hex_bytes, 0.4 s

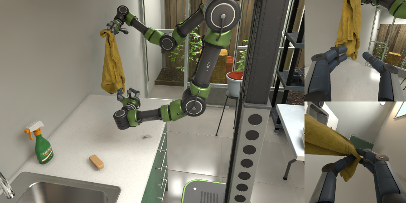R -248 334 1366, -9 -5 -99, 47 -88 1, 0, tips 0 -5 141, 12 8 144, -12 7 144. L -170 617 1201, -31 -14 94, 95 -1 31, 36, tips 0 27 144, 12 -27 146, -12 -27 146. Base. Camera 994, -2 50 87, 100 5 0

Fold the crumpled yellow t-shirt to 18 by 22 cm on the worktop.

800800800800800800FFF8008008008008008008008008006F6834A196FE9647D2D578007527D280088C7E380088C7E3800800800
